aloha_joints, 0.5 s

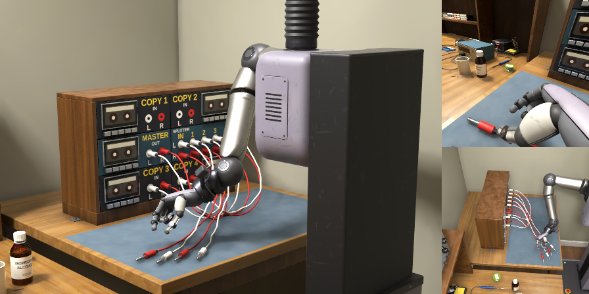R joints 100 11 31 120 -21 48 10, 371 100 858, -11 67 -73, 99 17 0, 14, tips 13 21 104, 13 58 105, 6 36 62, -9 34 55. Torso joints 824. Base. Camera -802 1023 1334, 71 -68 -19, -69 -72 0
[1.752, 0.196, 0.534, 2.100, -0.360, 0.833, 0.175, 0.17, 0.013, 0.021, 0.104, 0.013, 0.058, 0.105, 0.006, 0.036, 0.062, -0.009, 0.034, 0.055, 0.824, 0.000, 0.000, 0.000]

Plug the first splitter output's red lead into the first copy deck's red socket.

[1.681, 0.174, 0.534, 2.036, -0.407, 0.829, 0.183, 0.17, 0.013, 0.021, 0.104, 0.013, 0.059, 0.105, 0.005, 0.036, 0.062, -0.009, 0.034, 0.055, 0.824, 0.000, 0.000, 0.000]
